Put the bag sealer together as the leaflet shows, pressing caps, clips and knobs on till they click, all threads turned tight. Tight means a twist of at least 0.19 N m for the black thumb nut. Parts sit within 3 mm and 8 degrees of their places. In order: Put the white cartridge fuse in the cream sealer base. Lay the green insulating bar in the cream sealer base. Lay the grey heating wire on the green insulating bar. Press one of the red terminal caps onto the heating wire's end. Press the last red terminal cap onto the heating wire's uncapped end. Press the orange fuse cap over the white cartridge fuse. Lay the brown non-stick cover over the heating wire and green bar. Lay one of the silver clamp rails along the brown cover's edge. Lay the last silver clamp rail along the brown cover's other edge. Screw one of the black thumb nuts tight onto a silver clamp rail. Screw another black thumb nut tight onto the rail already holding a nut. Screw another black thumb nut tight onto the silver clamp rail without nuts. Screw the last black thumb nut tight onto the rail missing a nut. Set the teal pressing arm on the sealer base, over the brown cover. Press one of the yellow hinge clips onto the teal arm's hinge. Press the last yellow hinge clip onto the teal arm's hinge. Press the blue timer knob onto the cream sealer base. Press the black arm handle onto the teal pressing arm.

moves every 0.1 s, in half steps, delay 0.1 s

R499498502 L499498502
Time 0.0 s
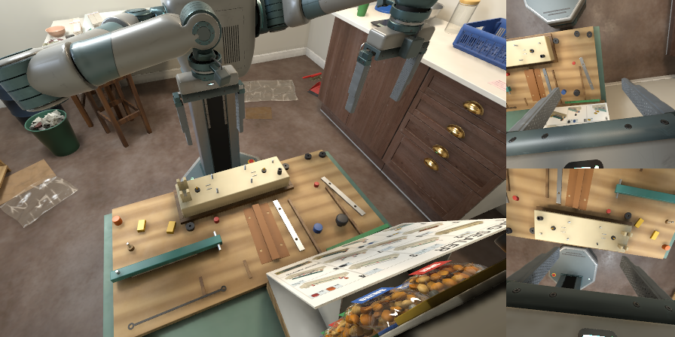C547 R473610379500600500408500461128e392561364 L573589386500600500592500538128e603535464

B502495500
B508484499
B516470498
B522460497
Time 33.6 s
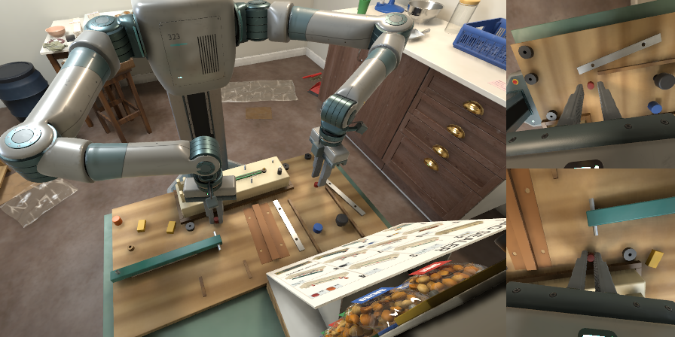C547 R471666349499600500400499491014e387590343 L552660384500600500535500406030e599570451

R496432502501498498500
R490404510500496500500
R474392530500488500500
R454396555500478500500
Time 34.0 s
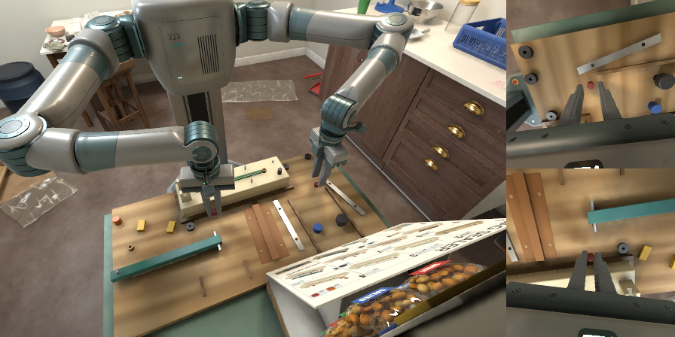C547 R471654350500600500401500490014e386584342 L552660384500600500535500406030e599570451

R435420574502470501500
R428448584502466501500e452464503
R439480572502472501500e460482504
R457502550502480501500e473498503
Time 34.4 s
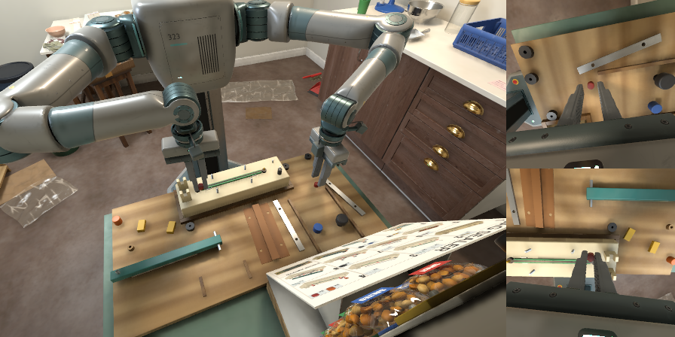C547 R460640362501600499404500472014e378575342 L552660384500600500535500406030e599570451

R476520527503488502500e489516502
R489530512
R497528505
R498522503
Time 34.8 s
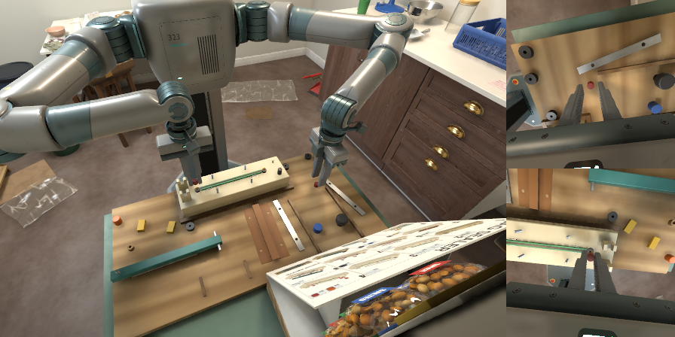C547 R456644367499600500406500465014e375576343 L552660384500600500535500406030e599570451

R499516502498500499500
R499512502
R499506502
hold
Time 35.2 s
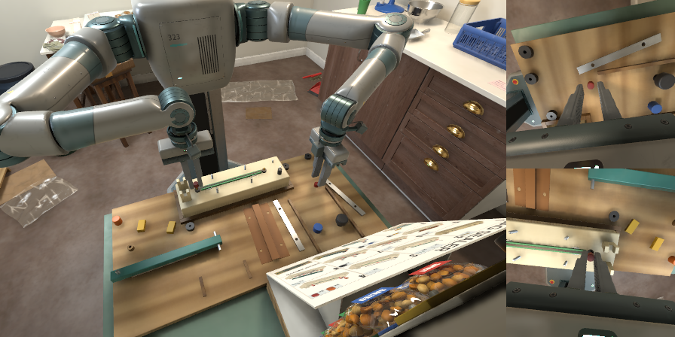C547 R456647367500600500406500465014e375579343 L552660384500600500535500406030e599570451

hold
R499500502
R499502502
R499506502
R499510502
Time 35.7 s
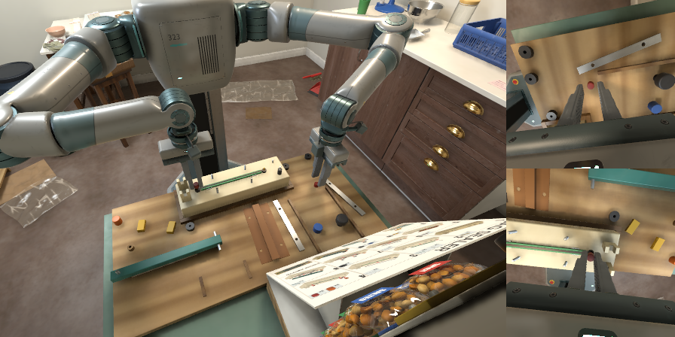C547 R456647367500600500406500465014e375579343 L552660384500600500535500406030e599570451

R498514503
R498514503
hold
R497504500
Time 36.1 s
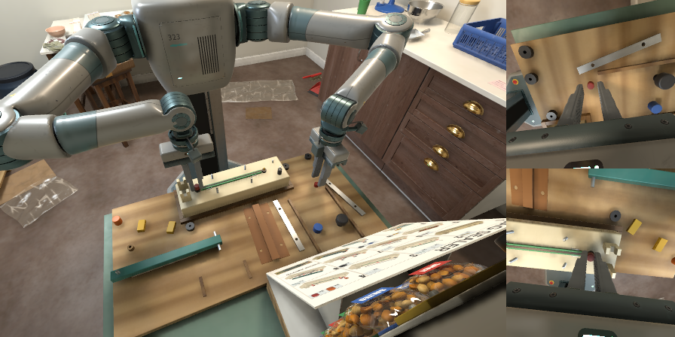C547 R456650367500600500406500465014e375580343 L552660384500600500535500406030e599570451

hold
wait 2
R499510502 L497512500
R499518502 L496526502
R499524502 L496534502
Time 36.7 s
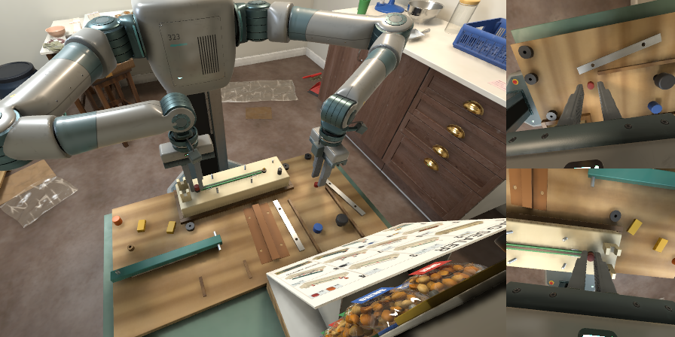C547 R456650367500600500406500465014e375581343 L552660384500600500535500406030e599571451

R499528502 L497530500
R499528502 L498520499
R499526502 L500508497500500500470
R499514502
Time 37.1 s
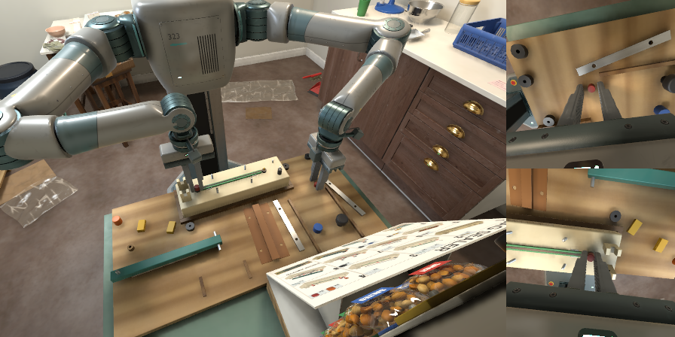C547 R456651367500600499406500466015e375582343 L551666384500600500535500406030e598574450

R499502502 L500498500
R499496502
R499492502
hold
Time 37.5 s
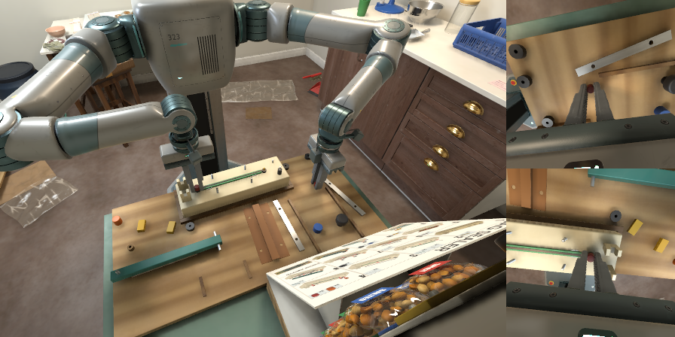C547 R456651367500600500406500465014e375582343 L551666384500600500535500406014e598574450

hold
R499492502500500500513
hold
hold
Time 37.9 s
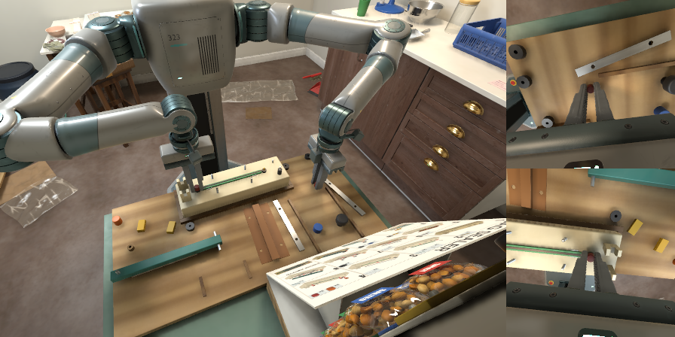C547 R456651367500600500406500465016e375582343 L552666384500600500535500406014e598574451

hold
R499498502 L497496500
R499484502 L497482500
R498464503 L497462500
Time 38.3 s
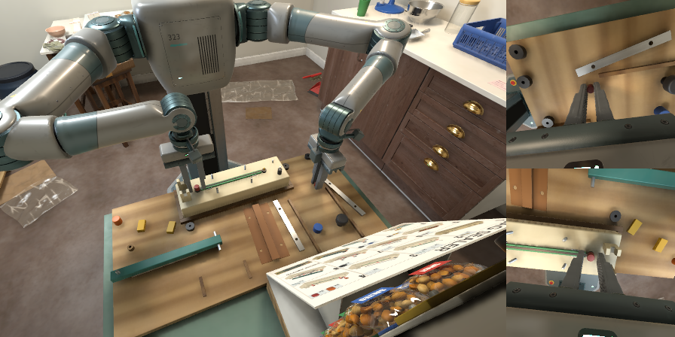C547 R456650367500600500406500465027e375581343 L552666384500600500535500406014e598574451

R494446501 L493430503
R487440498500500500509 L479404505e499448502
R458452487 L442398506
R424470476 L405408509
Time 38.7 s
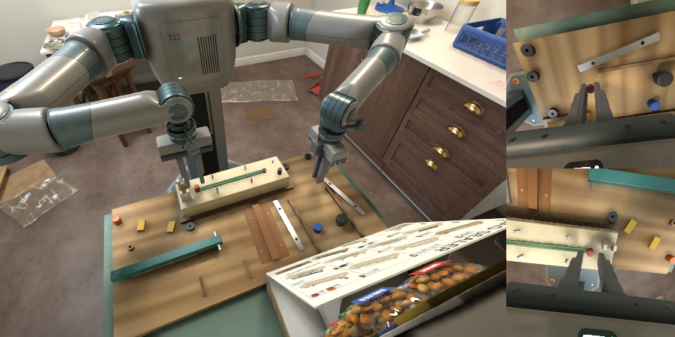C547 R455642367500600500406500465036e374576343 L550656384500600500535500406014e599569452

R387488462e376494527 L373432510
R366500454e352498543 L359450513
R355510452e346502558 L355468515
R354518453 L362480515
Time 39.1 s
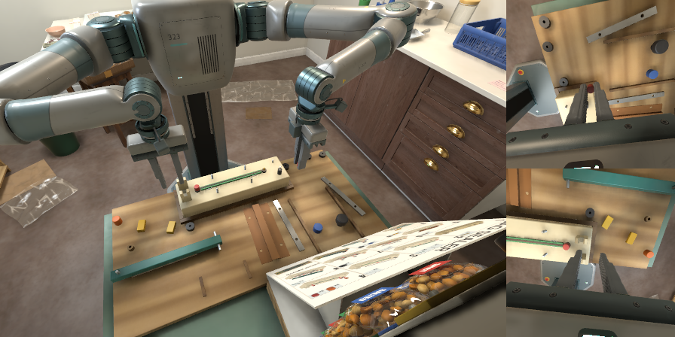C547 R438639361500600500406500465036e355574348 L531642385501600500535499406014e593560441

R357526453 L386492512
R363538455 L415504509
R377556459 L452520505
R397570466 L479530505
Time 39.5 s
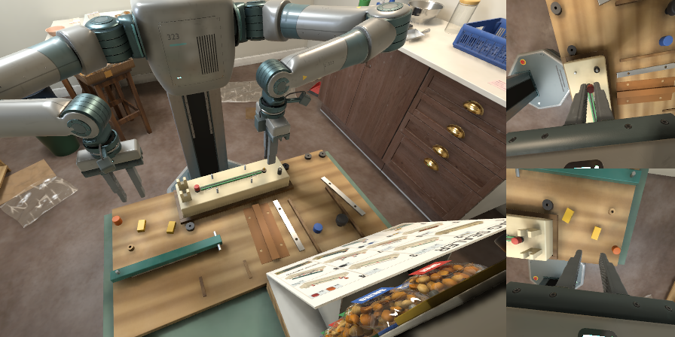C547 R413644352500600500406500465036e328576361 L509640387501600500535500406014e582558427

R430568478 L498532503e497518493
R464554489 L503526502
R487532498 L503518502
L500512503
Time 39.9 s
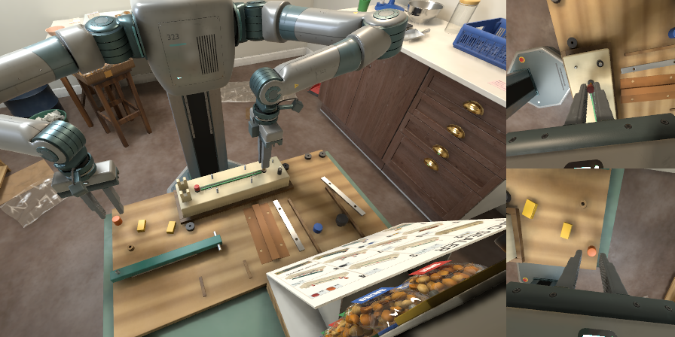C547 R398656347500600501406500465036e317581370 L507646387500600500535500406014e581561425

L500506503
hold
hold
hold
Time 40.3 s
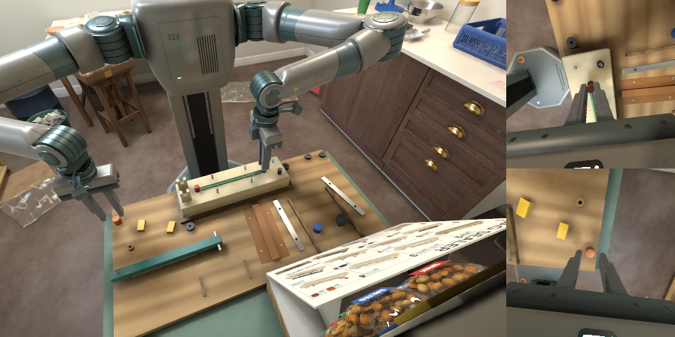C547 R397658347500600500406500465036e316582370 L507647387500600500535500406014e581562424

hold
R503496502 L503498502
R506496502
hold
R503498502
hold
